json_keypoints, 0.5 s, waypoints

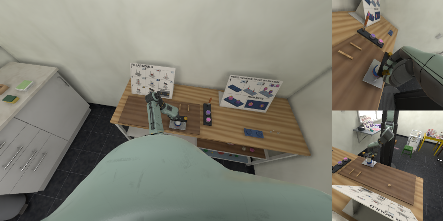R 529 -143 146, -2 -5 -100, -40 -91 5, 12, tips 17 40 148, 31 72 150, 7 70 149, -14 51 68. Camera 96 -12 979, 51 -10 -85, -19 -98 0
{"arm": {"points": [530.9, -136.8, 266.3, 535.4, -128.2, 145.6, 522.6, -157.1, 147.2], "thumb": [17.2, 40.0, 148.0], "index": [31.1, 71.7, 149.8], "middle": [7.5, 69.7, 148.8], "ring": [-13.5, 51.3, 67.8]}}

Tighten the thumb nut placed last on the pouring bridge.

{"arm": {"points": [531.6, -137.6, 265.6, 537.2, -126.0, 144.7, 521.9, -160.6, 146.7], "thumb": [17.7, 37.3, 148.4], "index": [31.2, 74.7, 149.8], "middle": [7.3, 73.3, 148.7], "ring": [-13.5, 50.5, 68.3]}}
